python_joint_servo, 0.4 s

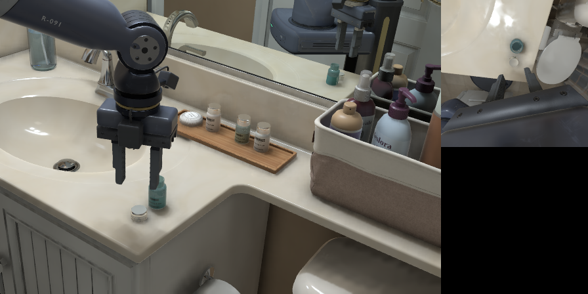R joints 80 38 77 0 66 120, 141 -485 83, 0 1 -100, -34 -94 0, 44. Torso joints 491. Camera -612 -444 578, 85 -19 -50, -18 -98 7
arm.servo_j([1.404, 0.658, 1.338, -0.004, 1.153, 2.091])
arm.gripper.move(0.044)
torso.move(0.491)

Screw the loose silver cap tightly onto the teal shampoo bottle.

arm.servo_j([1.396, 0.701, 1.357, -0.004, 1.091, 2.099])
arm.gripper.move(0.041)
